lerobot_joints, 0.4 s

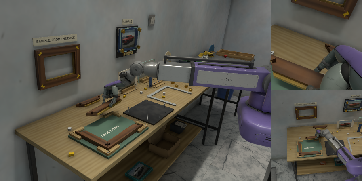R joints -11 89 128 6 -48 32, 769 188 92, 5 43 -90, 97 -24 -6, 11, tips 15 25 122, 15 69 123, 7 32 70, -8 28 65, -17 31 57. Torso joints 587. Base. Camera 309 1113 578, 30 -88 -37, -94 -35 6
{"j1.pos": -10.8, "j2.pos": 88.8, "j3.pos": 127.8, "j4.pos": 6.2, "j5.pos": -48.1, "j6.pos": 31.6, "grip.pos": 12, "thumb_x.pos": 14.9, "thumb_y.pos": 24.6, "thumb_z.pos": 121.5, "index_x.pos": 14.8, "index_y.pos": 68.9, "index_z.pos": 122.9, "middle_x.pos": 7.1, "middle_y.pos": 32.3, "middle_z.pos": 70.2, "ring_x.pos": -8.1, "ring_y.pos": 28.5, "ring_z.pos": 64.5, "little_x.pos": -17.0, "little_y.pos": 31.0, "little_z.pos": 56.5, "t1.pos": 586.6, "forward.pos": 0.0, "left.pos": 0.0, "turn_left.pos": 0.0}

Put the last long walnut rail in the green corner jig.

{"j1.pos": -17.0, "j2.pos": 87.5, "j3.pos": 152.9, "j4.pos": 0.6, "j5.pos": -46.7, "j6.pos": 39.2, "grip.pos": 0, "thumb_x.pos": 15.9, "thumb_y.pos": 35.7, "thumb_z.pos": 118.4, "index_x.pos": 16.1, "index_y.pos": 57.6, "index_z.pos": 121.0, "middle_x.pos": 7.0, "middle_y.pos": 32.2, "middle_z.pos": 70.7, "ring_x.pos": -8.3, "ring_y.pos": 28.6, "ring_z.pos": 63.5, "little_x.pos": -16.5, "little_y.pos": 31.0, "little_z.pos": 57.4, "t1.pos": 586.7, "forward.pos": 0.1, "left.pos": 0.0, "turn_left.pos": 0.0}
